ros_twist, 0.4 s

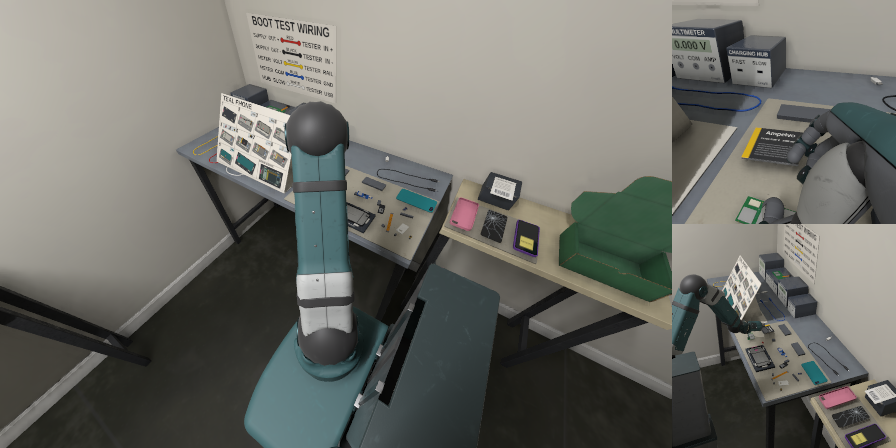R 434 -477 909, 65 -7 -76, -11 -99 0, 24, tips 17 20 107, 17 75 107, 6 44 75. Base. Head -59 50. Camera -17 106 1540, 33 -55 -77, -86 -51 0

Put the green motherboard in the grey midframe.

twist: {linear: {x: 0.000, y: 0.000, z: 0.000}, angular: {x: 0.00, y: 0.00, z: 0.00}}
gripper: {position: 0.024}
thumb: {thumb_x: 0.000, thumb_y: 0.000, thumb_z: 0.000}
index: {index_x: 0.000, index_y: 0.000, index_z: 0.000}
middle: {middle_x: 0.000, middle_y: 0.000, middle_z: 0.000}
cmd_vel: {linear: {x: 0.004, y: 0.000}, angular: {z: 0.031}}
head: {pan: 0.00, tilt: 0.00}
